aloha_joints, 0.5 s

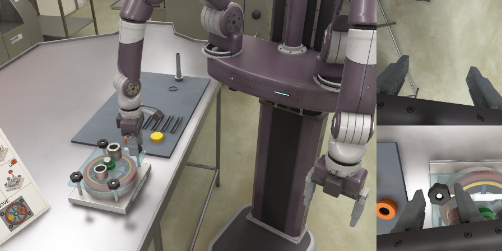R joints 17 33 42 91 -1 14 43, 393 -291 913, 0 0 -100, 86 51 0, 48. L joints 21 26 27 108 0 19 -21, 377 311 993, 0 0 -100, 0 100 0, 94. Torso joints 828. Base. Camera 1026 430 1630, -64 -52 -56, -61 79 -3
[0.371, 0.454, 0.472, 1.882, 0.002, 0.334, -0.373, 1.00, 0.298, 0.574, 0.738, 1.590, -0.013, 0.241, 0.755, 0.51, 0.828, 0.000, 0.000, 0.000]

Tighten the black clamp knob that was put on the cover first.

[0.371, 0.454, 0.473, 1.882, 0.002, 0.333, -0.372, 1.00, 0.304, 0.582, 0.745, 1.586, 0.020, 0.224, 0.717, 0.08, 0.828, 0.000, 0.000, 0.000]
